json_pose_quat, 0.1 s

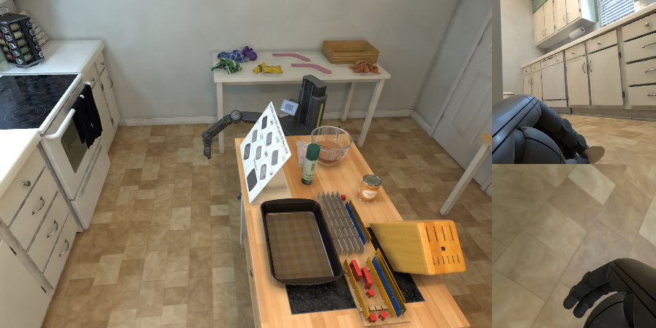R 570 -394 247, -27 -44 -85, 43 74 -52, 30, tips 13 18 105, 20 60 105, 5 61 105, -8 34 55, -18 33 50. L 562 130 200, 79 -24 -56, -57 -60 -55, 0, tips 13 -34 103, 20 -42 105, 6 -43 104, -9 -36 47, -18 -36 43. Base. Camera 1333 1552 1894, -38 -66 -64, -88 48 3
{"right": {"position": [0.570, -0.394, 0.247], "rotation": [0.077, -0.252, -0.929, 0.258], "gripper": 0.030, "thumb": [0.013, 0.018, 0.105], "index": [0.020, 0.060, 0.105], "middle": [0.005, 0.061, 0.105], "ring": [-0.008, 0.034, 0.055], "little": [-0.018, 0.033, 0.050]}, "left": {"position": [0.562, 0.130, 0.200], "rotation": [0.101, -0.768, 0.433, -0.460], "gripper": 0.000, "thumb": [0.013, -0.034, 0.103], "index": [0.020, -0.042, 0.105], "middle": [0.006, -0.043, 0.104], "ring": [-0.009, -0.036, 0.047], "little": [-0.018, -0.036, 0.043]}, "base": [0.000, 0.000, 0.000]}

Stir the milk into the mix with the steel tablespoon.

{"right": {"middle": [0.005, 0.060, 0.106], "ring": [-0.008, 0.033, 0.055]}, "left": {"position": [0.560, 0.130, 0.231], "rotation": [0.033, -0.770, 0.384, -0.508], "thumb": [0.017, -0.068, 0.082], "index": [0.013, -0.020, 0.092], "middle": [0.003, -0.026, 0.093], "ring": [-0.009, -0.036, 0.046]}}
